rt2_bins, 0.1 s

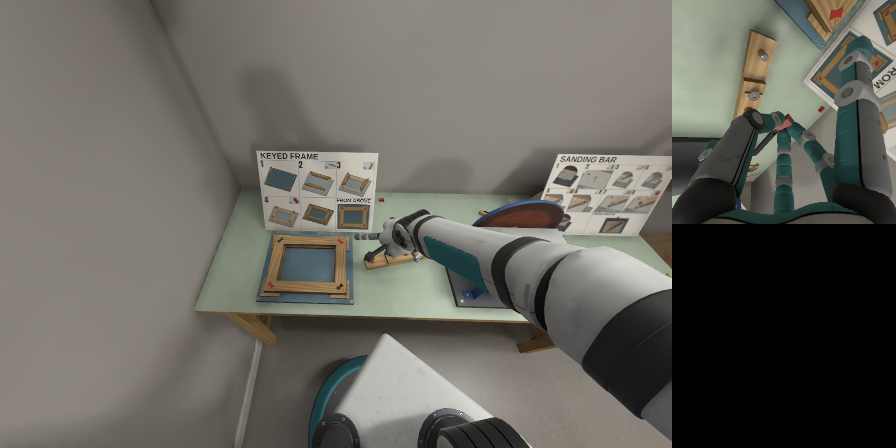R 404 339 149, 40 29 -87, 85 23 47, 8, tips 0 -12 147, 98 -32 141, 7 10 147, -7 10 147, -94 -31 143. Base. Camera -1 234 735, 47 37 -80, 62 -78 0

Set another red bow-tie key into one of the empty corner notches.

0 113 132 127 120 126 149 255 128 128 128 128 128 128 128 128 128 128 128 128 128 128 128 128 128 128
